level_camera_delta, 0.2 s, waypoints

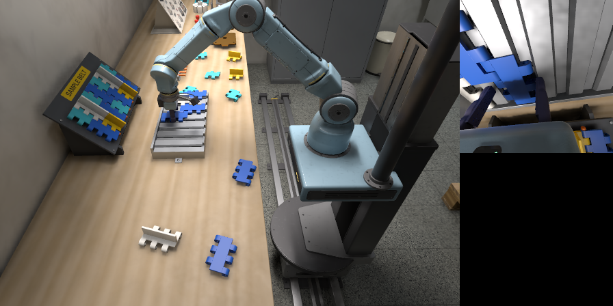R -216 677 917, 1 100 -2, 3 -2 -100, 72. Base. Camera 738, -1 68 73, 100 1 0

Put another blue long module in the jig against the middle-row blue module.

R511481490501497500500 B500500500
